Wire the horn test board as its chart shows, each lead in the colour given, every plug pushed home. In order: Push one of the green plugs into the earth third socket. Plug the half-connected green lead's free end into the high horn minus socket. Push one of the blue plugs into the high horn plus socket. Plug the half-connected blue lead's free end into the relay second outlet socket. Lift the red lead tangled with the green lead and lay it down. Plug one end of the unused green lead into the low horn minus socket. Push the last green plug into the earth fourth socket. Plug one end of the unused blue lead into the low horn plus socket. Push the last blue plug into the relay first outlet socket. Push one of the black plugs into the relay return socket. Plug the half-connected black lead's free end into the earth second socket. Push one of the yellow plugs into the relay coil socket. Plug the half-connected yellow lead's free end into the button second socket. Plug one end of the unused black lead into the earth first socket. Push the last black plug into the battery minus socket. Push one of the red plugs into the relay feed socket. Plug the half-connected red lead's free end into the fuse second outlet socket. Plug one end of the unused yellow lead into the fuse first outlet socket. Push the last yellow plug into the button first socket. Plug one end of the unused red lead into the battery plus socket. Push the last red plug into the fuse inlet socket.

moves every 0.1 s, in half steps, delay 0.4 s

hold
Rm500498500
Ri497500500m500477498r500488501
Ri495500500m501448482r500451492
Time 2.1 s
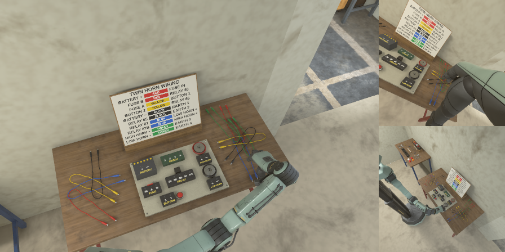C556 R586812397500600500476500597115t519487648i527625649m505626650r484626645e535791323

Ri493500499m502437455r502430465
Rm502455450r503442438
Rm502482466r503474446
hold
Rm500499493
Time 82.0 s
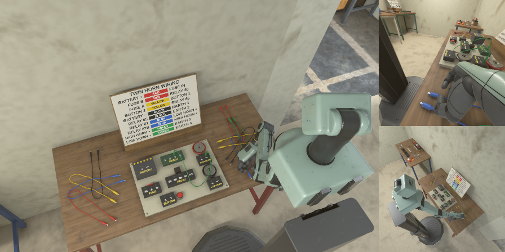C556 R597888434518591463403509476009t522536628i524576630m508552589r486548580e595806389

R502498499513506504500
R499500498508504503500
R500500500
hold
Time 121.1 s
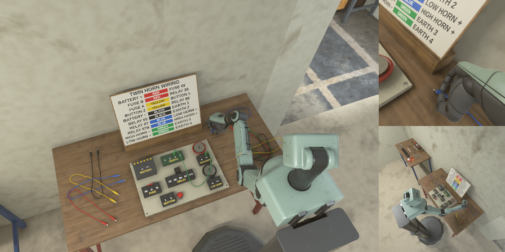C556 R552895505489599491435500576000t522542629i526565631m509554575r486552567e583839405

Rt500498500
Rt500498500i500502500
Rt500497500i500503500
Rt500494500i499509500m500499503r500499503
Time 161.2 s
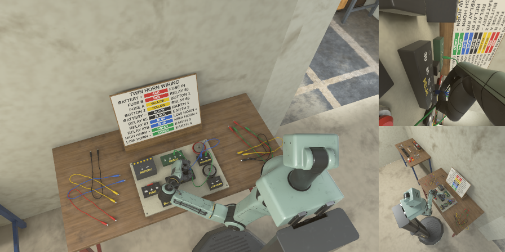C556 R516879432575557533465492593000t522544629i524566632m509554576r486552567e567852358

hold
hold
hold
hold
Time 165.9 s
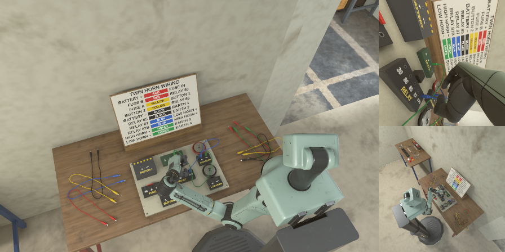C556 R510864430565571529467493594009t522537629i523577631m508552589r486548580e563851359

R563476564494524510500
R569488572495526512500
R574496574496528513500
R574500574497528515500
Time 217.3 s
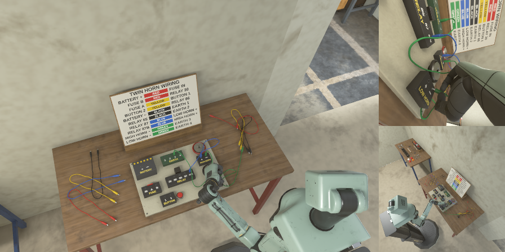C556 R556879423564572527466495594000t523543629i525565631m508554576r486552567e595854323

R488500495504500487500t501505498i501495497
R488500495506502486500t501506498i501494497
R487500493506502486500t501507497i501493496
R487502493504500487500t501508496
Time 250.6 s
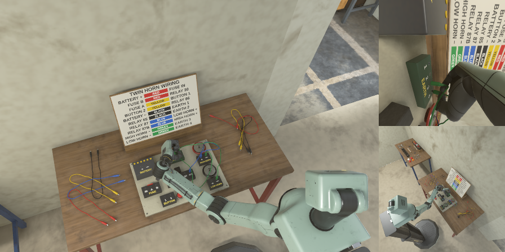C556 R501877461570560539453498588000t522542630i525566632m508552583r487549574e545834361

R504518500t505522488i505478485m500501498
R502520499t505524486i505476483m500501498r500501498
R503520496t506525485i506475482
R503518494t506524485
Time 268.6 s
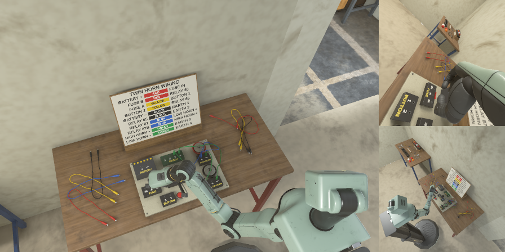C556 R475854393497598520402500483009t522536628i523577631m508552589r487549580e562846349

R474532419478454489500
R479540430483460489500
R483540441486468489500
R490532458489476492500
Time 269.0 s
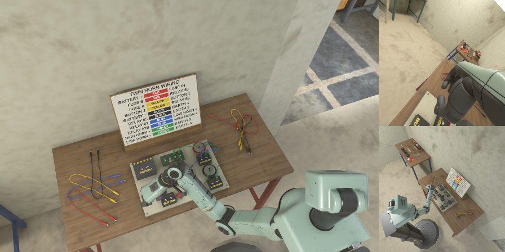C556 R469857374500600502414501448009t522536628i523577631m508552589r487549580e554842351

R493520474493486495500
R496510488496494497500
hold
hold
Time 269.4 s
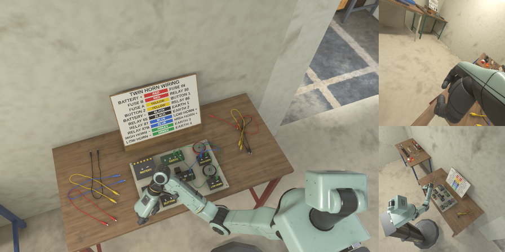C556 R466865361508599493430500428009t522536628i523577631m508552589r487549580e548839350

B500500501
B500500506
B500500517
B500500529
R500500496 B500500540
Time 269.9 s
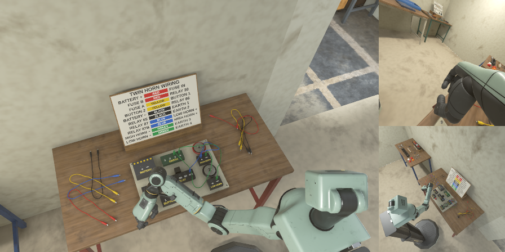C556 R466866359510599491432500426009t522536628i523577631m508552589r487549580e547839350

B500500549
R499500498 B500500555
B500500559
B500500560
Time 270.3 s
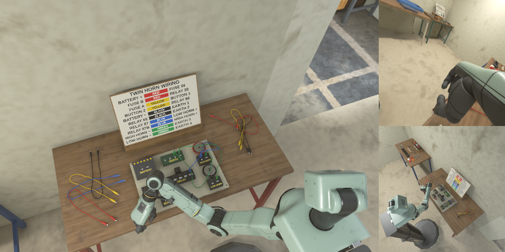C556 R463866351510599492437500422009t522536628i523577631m508552589r487549580e544839346

B500500559
B500500555
B500500549
B500500541
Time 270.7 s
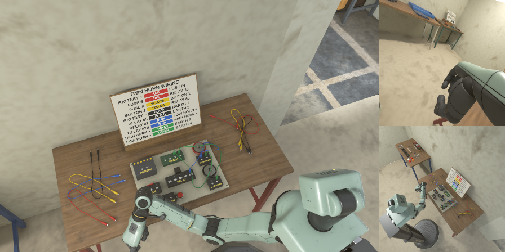C556 R457866326511599494451500413009t522536628i523577631m508552589r487549580e538839335

B500500531
B500500520
hold
R502500504 B505500501
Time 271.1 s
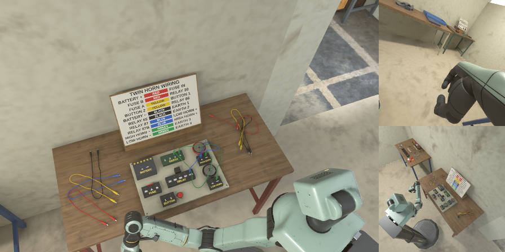C556 R455866303512599496466500406009t522536628i523577631m508552589r487549580e534839325

B513500499
R497500504 B523500499
B532500499
B540500499
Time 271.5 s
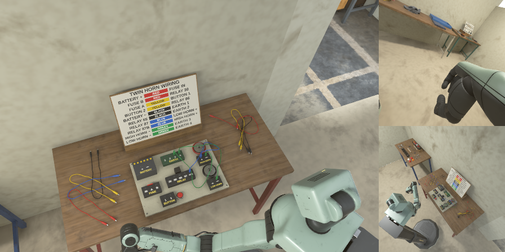C556 R456866295512599497471500404009t522536628i523577631m508552589r487549580e533839323

B546500500
B551500500
B556500500
B559500500
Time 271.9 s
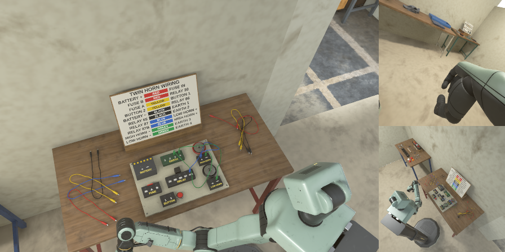C556 R448866304512599496470500405009t522536628i523577631m508552589r487549580e524839333

B561500500
B560500499
B558500499
B556500500
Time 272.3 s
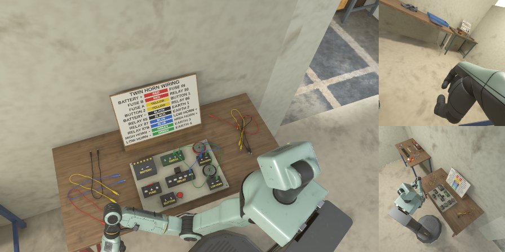C556 R432866321512599496470500405009t522536628i523577631m508552589r487549580e507839350

B551500500
B545500500
B538500499
B531500500
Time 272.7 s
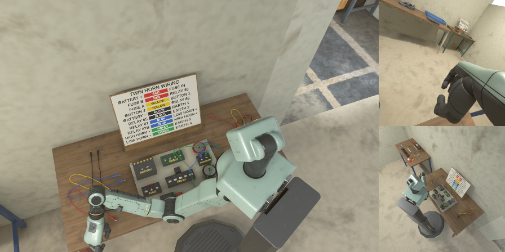C556 R413866340512599496470500405009t522536628i523577631m508552589r487549580e489839369

B522500500
B512500500
B504500498
B500500491
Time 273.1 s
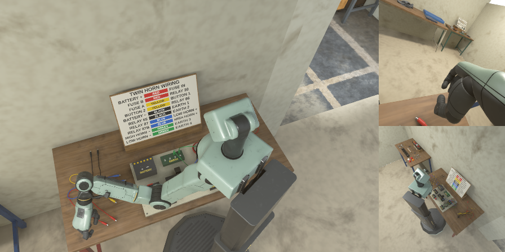C556 R400866354513599496470500405009t522536628i523577631m508552589r487549580e477839381

B499500479
B499500467
R500500504 B500500457
R500500504 B501500449
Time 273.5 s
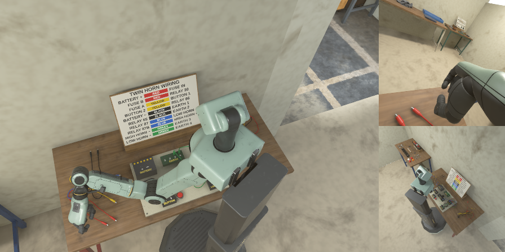C556 R397866357513599496470500405009t522536628i523577631m508552589r487549580e475839384

B500500443
B500500441
B500500441
B500500443
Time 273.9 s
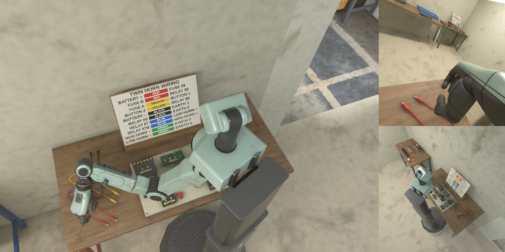C556 R397866373512599495460500409009t522536628i523577631m508552589r487549580e478839392

B500500449
B500500457
B500500466
B500500477
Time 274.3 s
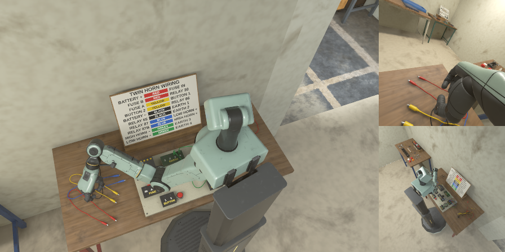C556 R401866399511599493444500417009t522536628i523577631m508552589r487549580e484839403

R499500498 B500500490
R498500496
hold
hold
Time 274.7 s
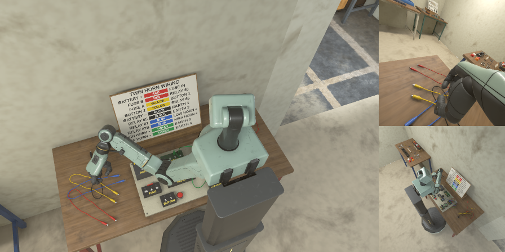C556 R406866416510599491434500425009t522536628i523577631m508552589r487549580e488839409

hold
hold
R500498500
R500488500e500488500
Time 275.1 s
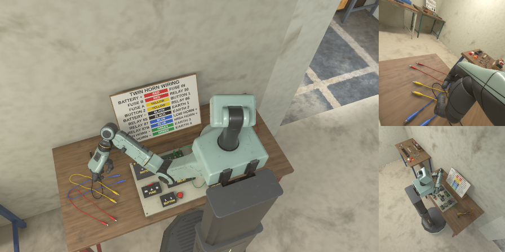C556 R406866417510599491433500425009t522536628i523577631m508552589r487549580e488839409

R500478500e500478500
R500480500e500478500
R502492499
R500498500
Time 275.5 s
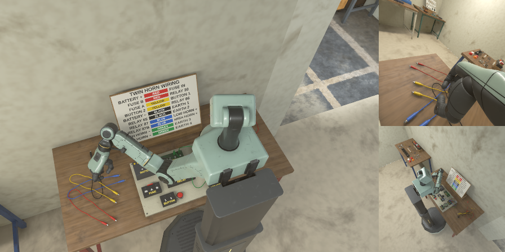C556 R406866417510599491433500425009t522536628i523577631m508552589r487549580e488838409

hold
hold
hold
R491506500499494498500
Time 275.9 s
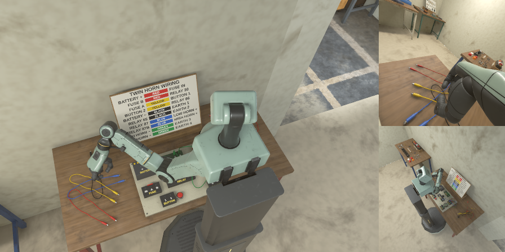C556 R406863417510599491433500425009t522536628i523577631m508552589r487549580e488835409

R479514499498488496500
R470524502495480496500
R467532506495472496500
R475536508497468495500
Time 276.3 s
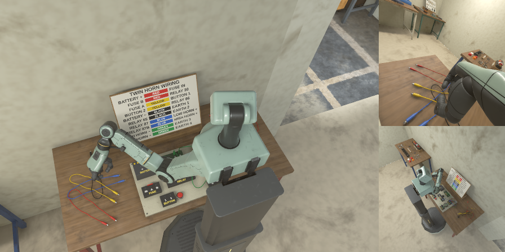C556 R405863417510599491435500424009t522536628i523577631m508552589r487549580e487835410

R486534512497470495500
R491532514496470493500
R503534519496470493500
R520538526498468492500
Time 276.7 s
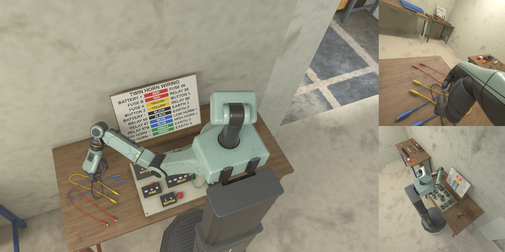C556 R399870418516598491451500413009t522536628i523577631m508552589r487549580e476827414

R534542532498466492500
R539540532499472494500
R538536525500480496500
R526532516501488497500
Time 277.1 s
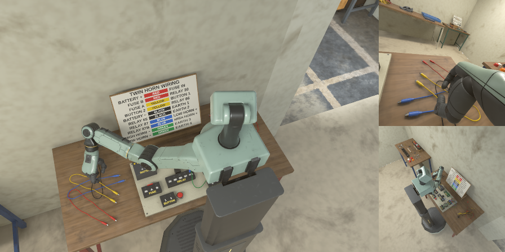C556 R401878422524597493473500404009t522536628i523577631m508552589r487549580e467816418

R514526509502492499500
R506518503
R503512501
R500504500
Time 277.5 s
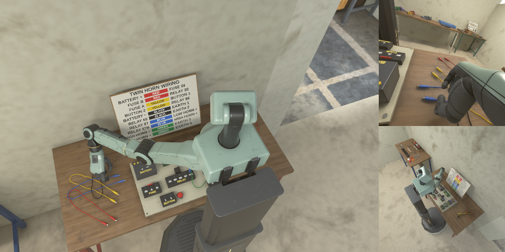C556 R408886428529596496489500401009t522536628i523577631m508552589r487549580e464811422

hold
hold
hold
R504504500500502500500
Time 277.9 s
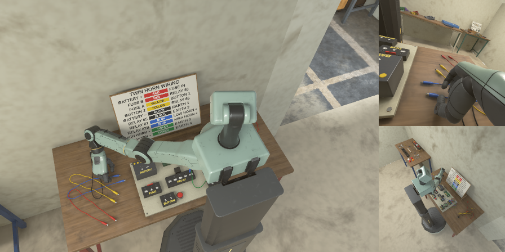C556 R409889428529596497491500400009t522536628i523577631m508552589r487549580e463810422

R507510501500504500500
R512518501500504500500
R513522500500504500500
R511522499500504500500
R506520499
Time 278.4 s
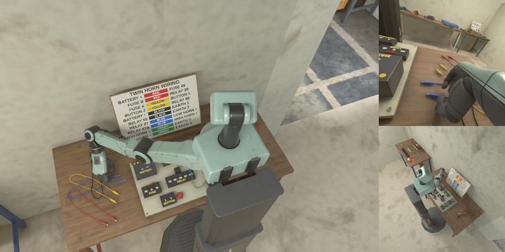C556 R410889428529596497490500401009t522536628i523577631m508552589r487549580e464811422

R504516498
R500510500
hold
Rt500499501
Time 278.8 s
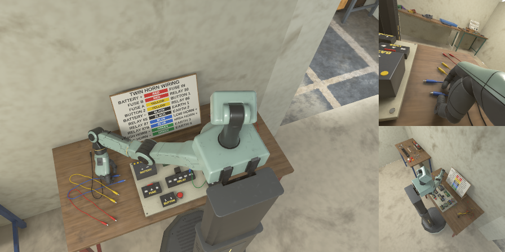C556 R412894428529596496487500401009t522536628i523577631m508552589r487549580e466813422

hold
hold
Ri500501500
hold
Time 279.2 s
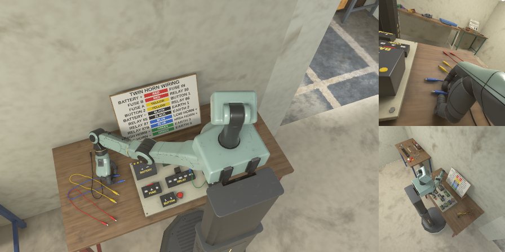C556 R412895428529596496487500401008t522537628i523576630m508552589r487549580e465812422

hold
hold
hold
Rt499498502i500500501
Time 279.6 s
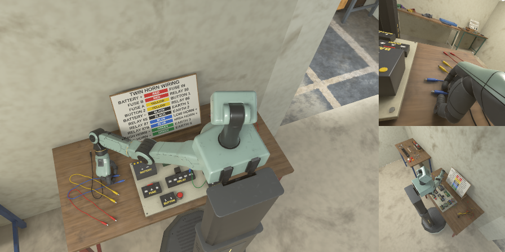C556 R412895428529596496487500401008t523537628i524576630m508552589r487549580e465812422

hold
R502504499
R502506499
Rt499497501
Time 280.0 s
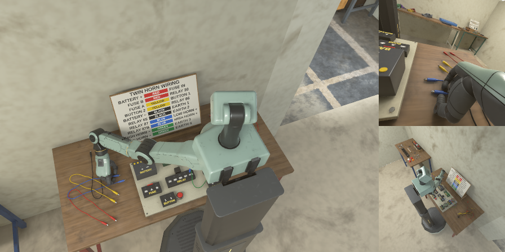C556 R412895428529596496487500401008t523537628i524577630m508552589r487549580e465812422

Ri499501500
hold
hold
hold
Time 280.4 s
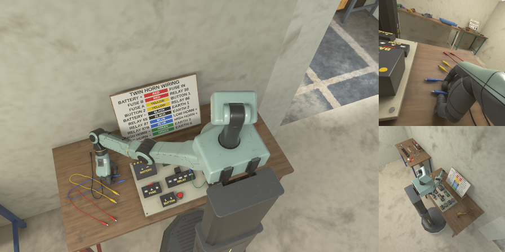C556 R412895428529596496487500401008t523537628i524576631m508552589r487549580e465812422

Rt499499501i500499500
Rt499503501i500496501
Rt500503501
Rt500503500i501495500
Rt500503500i501495500
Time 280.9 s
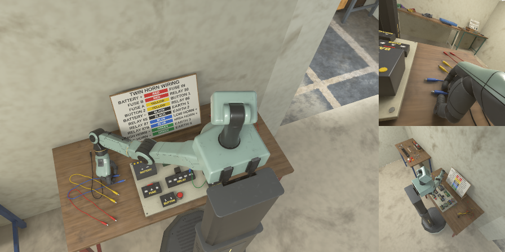C556 R412895428529596496487500401009t523536628i523576630m508552589r487549580e465813422

Ri501495500
Ri500496501
Rt499503501i500496501
Rt500499501i500499500
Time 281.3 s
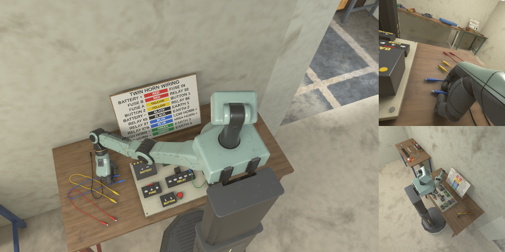C556 R412895428529596496487500401003t523539628i524571630m508552589r487549580e465812422

Rt500501499i500498498m500500499r500500499
Rt500503498i501496497m500500496r500500496
Rt500504498
Rt500505499i501496499m500500496r500500496
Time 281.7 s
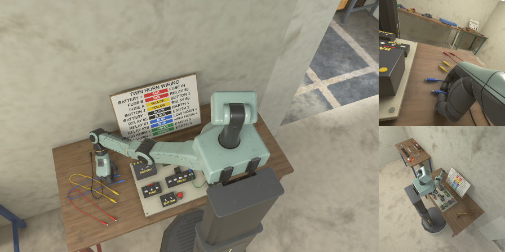C556 R412895428529596496487500401000t523541628i525567631m508552589r487549580e465812422

R502500499m500500496r500500497
R501498497i500496499m500500496r500500497
R499492498t500505498i500495498m500500496r500501497
R500484500t500505498m500500496r500501497
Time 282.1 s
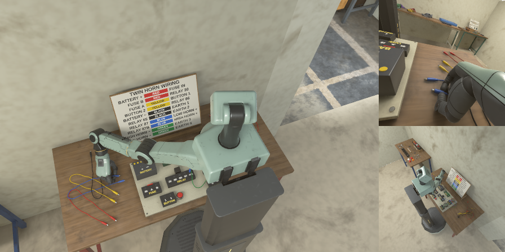C556 R412896428529596496487500401000t523542627i525566629m508552585r487549575e465812422

R500478500t500503499i500498499m500500496r500501497
R502474499i500498500m500501499r500501498
R500470500m500501501r500501500
R500470500r500500501
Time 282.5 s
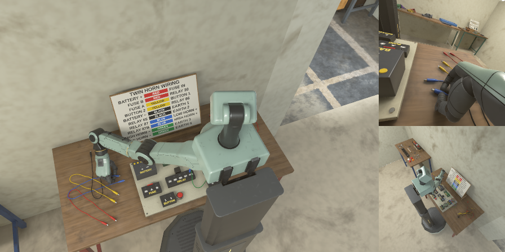C556 R412894428529596496487500401000t523542628i525565630m508552580r487550571e466814422

R500476500m500500502
R502484499t500502499r500499501
hold
Rr500500501
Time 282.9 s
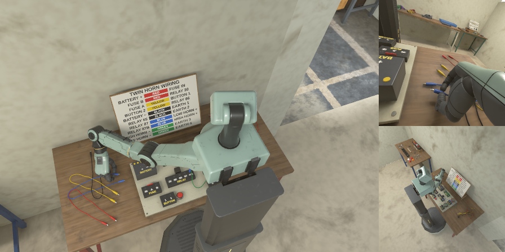C556 R412888428529596496487500401000t523542628i525566631m508553579r487551570e468817421

hold
hold
hold
R497496499501506497500t500503499i501497498
R495492498503514496500t500504499i501496498m500500499r500500499
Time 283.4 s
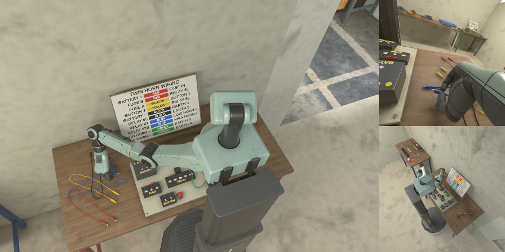C556 R412886428529596496487500401000t523542628i525566631m508553580r487550572e469817420

R491486496507522496500t500505499i501495498m500500498r500501498
R487480493509532495500m500501497r500501497
R484476490511542490500i501495497
R481472490511548487500t501506497i501494497m500501498r500501498
R480470488511552487500t501507496i501493496
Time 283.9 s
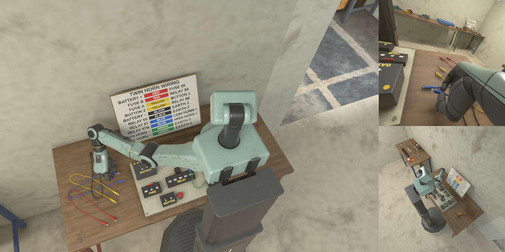C556 R411884428530595496480502402000t523542629i525566631m508553580r487550571e470819420

R480470488511552486500t501508496i501492496
R481468490508552485500t501509496i502491495
R480466488503552485500t501510495
R478460489500548487500m500500499
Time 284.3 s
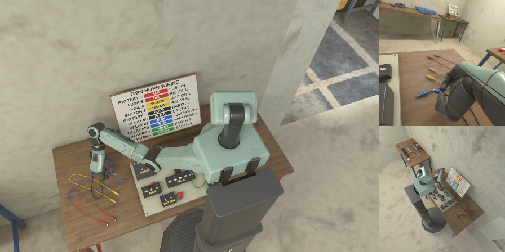C556 R408878425536593493450513414000t523543629i525565631m508554577r486552568e474824417

R476450488496544488500
R473438487491542491500i501491494
R472430485487538493500
R470426486485534497500
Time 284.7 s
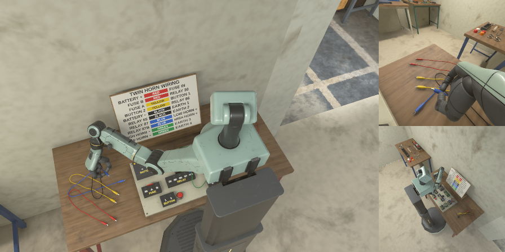C556 R404871422542589482423524441000t523543629i526565631m508554576r486552568e476826415

R470424486484534499500
R469424484484534499500
R469424484484534499500t501508496i502492495
R472424485482534500500t500507497i501493496
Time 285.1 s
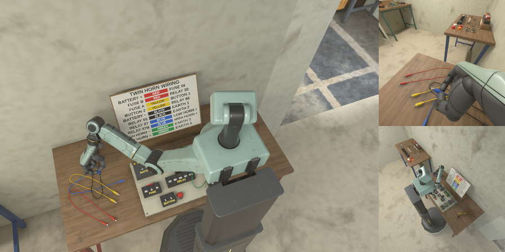C556 R397857418539585464410526465000t523543628i525565631m508554575r486552568e475824416

R472422485479536502500t501508496i502492495
R475422486474536502500t500507497i501493496
R478422489467536501500t501508496i502492495
R481422490462538504500t501509496i502491495
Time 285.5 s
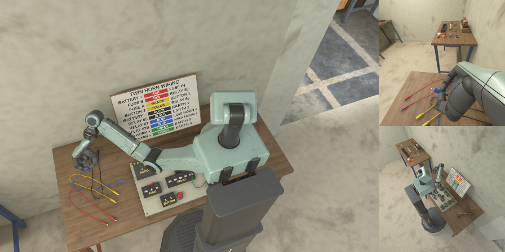C556 R390840414527579445404524486000t523543628i525565631m508554575r486552568e474823417

R483422489459540503500
R485420488456540507500
R485420488455540510500
R485420488456540511500
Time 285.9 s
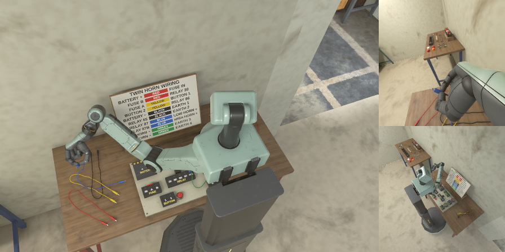C556 R384822410508566425403522508000t523543628i525565631m508554575r486552568e475824418

R484422486458542515500
R484422486459542517500
R482420487460540518500
R484420486464536521500
